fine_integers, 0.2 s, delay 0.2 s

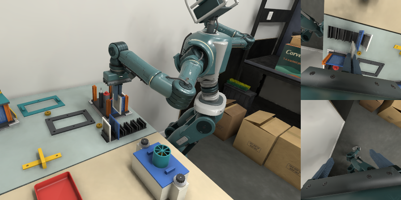R 101 -469 217, 0 0 -100, -98 -18 0, 110. L 299 480 177, 0 0 -100, 50 87 0, 4. Base. Camera -97 1149 613, 29 -82 -49, -91 -39 11
10139,-46892,21668,24070,-20165,49,11000,29905,48020,17684,-8147,-30309,-25,364,0,0,0

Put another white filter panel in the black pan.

10146,-46896,21666,24072,-20167,48,11000,36475,44690,22175,-8147,-30308,-25,0,-13,-2,1
